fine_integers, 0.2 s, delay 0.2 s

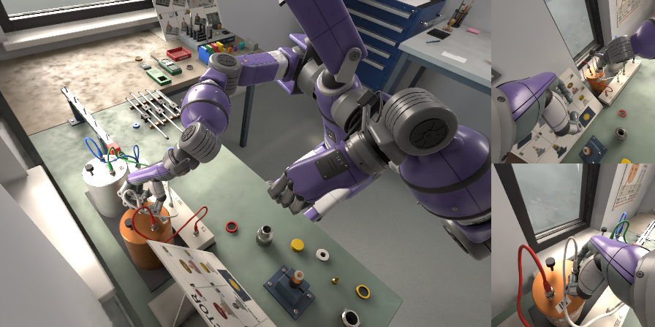R 716 101 152, 36 38 -86, 73 -68 0, 10, tips 17 29 107, 17 65 108, 6 43 74, -10 40 66. L 467 305 332, -2 -14 -99, -99 14 0, 13, tips 17 -27 106, 18 -66 108, 7 -43 74, -10 -40 66. Base. Camera 713 503 720, -38 -57 -73, -88 45 11
71610,10137,15176,-26020,-11339,-7294,1010,1740,2903,10656,1749,6489,10770,645,4336,7434,-1020,4046,6635,46748,30505,33212,19853,-22932,1413,1252,1746,-2724,10599,1775,-6618,10754,656,-4335,7404,-1020,-4001,6574,0,0,0

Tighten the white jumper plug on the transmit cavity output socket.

71350,10134,15213,-20563,-18535,-5208,1036,1729,2913,10657,1763,6419,10746,641,4348,7386,-1022,4045,6645,46744,30428,33200,19855,-22937,1401,1224,1744,-2709,10600,1775,-6626,10757,657,-4335,7414,-1018,-3979,6508,0,-3,0
